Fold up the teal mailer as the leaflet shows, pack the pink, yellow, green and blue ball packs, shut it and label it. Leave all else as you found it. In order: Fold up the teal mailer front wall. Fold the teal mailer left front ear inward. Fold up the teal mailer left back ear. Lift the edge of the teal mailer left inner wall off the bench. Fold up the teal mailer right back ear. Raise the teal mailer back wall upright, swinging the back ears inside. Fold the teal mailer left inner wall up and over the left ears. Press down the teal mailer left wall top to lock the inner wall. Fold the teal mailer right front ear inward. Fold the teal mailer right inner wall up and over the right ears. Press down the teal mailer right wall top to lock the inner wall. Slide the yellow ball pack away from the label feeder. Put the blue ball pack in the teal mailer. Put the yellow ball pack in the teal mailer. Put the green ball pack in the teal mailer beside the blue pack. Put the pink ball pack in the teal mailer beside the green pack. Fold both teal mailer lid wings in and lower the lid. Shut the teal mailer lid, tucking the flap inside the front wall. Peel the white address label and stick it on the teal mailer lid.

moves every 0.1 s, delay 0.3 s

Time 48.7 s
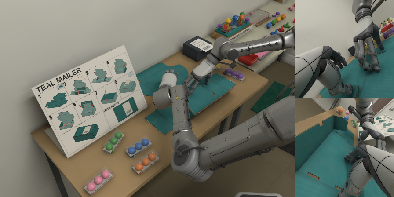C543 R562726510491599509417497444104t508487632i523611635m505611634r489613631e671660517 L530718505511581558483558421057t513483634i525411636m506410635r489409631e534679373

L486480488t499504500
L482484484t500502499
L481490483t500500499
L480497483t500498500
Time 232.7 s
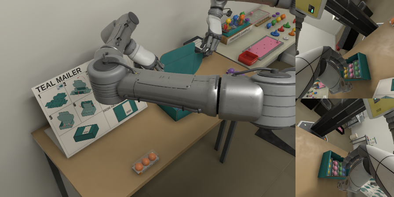C543 R566681525458591494514500401044t514520634i525581636m507582635r488581631e658621516 L502681479519591537410501544044t514479634i525419635m507419635r488418632e477615390

R497507498 L503508503
R500501498500500500500
hold
Rt500502500i500497500m500498500r500498500 Lt501497500i500502500m500502500r500502500
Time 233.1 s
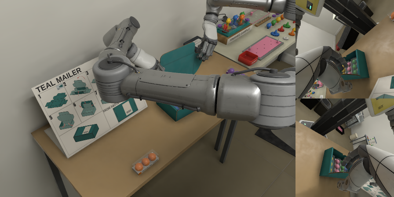C543 R563688525459591492514498401044t514520634i525581636m507582635r488581631e653625515 L504688482519591536410502544044t514479634i525419635m507419635r488418632e479619395

Rt501506500i500494500m500495500r500495500 Lt501494500i500505500m500505500r500506500
Ri500494500
Rt501505500i500493500m500495500r500495500 Lt501495500i500505500m500505500r500506500
Rt501504500i500493500m500495500r500495500 Lt501496500i500505500m500505500r500506500
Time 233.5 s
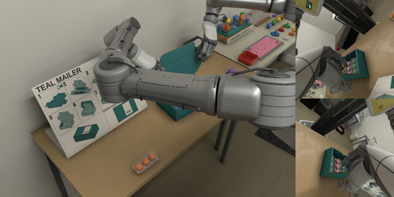C543 R563688525459591492514498401042t514521634i525579636m507580635r488580631e652625515 L504688482519591536410501544041t514478634i525420635m507420635r488420632e479619395

Rt501504500i500493500m500495500r500495500 Lt501496500i500505500m500505500r500506500
Rt501504500i500493500m500495500r500495500 Lt501496500i500505500m500505500r500500499
Rt501504500i500493499m500495500r500495500 Lt501496500i500505500m500505500
Rt501504500i500493499m500495500r500495500 Lt501496500i500505500m500505500
